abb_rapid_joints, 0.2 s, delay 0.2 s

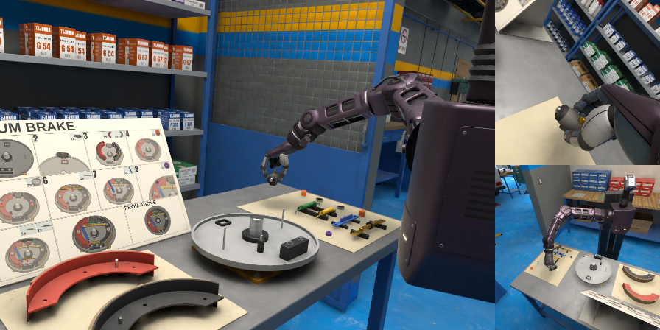R joints -14 107 -16 75 138 -33 -35, 432 -562 99, 0 0 -100, 100 -1 0, 20, tips 13 23 104, 20 56 105, 5 56 105, -8 35 47, -18 35 43. Torso joints 635. Base. Camera 189 530 378, 28 -93 -22, -95 -30 8
MoveAbsJ [-14.3,106.7,-16.3,75.2,137.7,-32.5,-35.4], vmax, fine, tool0;
g_MoveTo 20.2;
Set_thumb [12.9,22.9,104.3];
Set_index [19.8,55.7,105.1];
Set_middle [5.0,55.8,105.1];
Set_ring [-8.2,35.3,47.4];
Set_little [-18.4,34.8,42.9];
Set_torso [635.0];
Set_base [0.0,0.0,0.0];

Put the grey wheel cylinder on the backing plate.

MoveAbsJ [-4.0,106.8,-25.4,80.9,131.6,-30.5,-28.9], vmax, fine, tool0;
g_MoveTo 5.3;
Set_thumb [13.9,37.5,99.7];
Set_index [19.0,48.8,103.1];
Set_middle [5.2,48.9,102.2];
Set_ring [-8.3,34.6,47.9];
Set_little [-18.2,34.8,42.9];
Set_base [-0.1,-0.1,0.0];
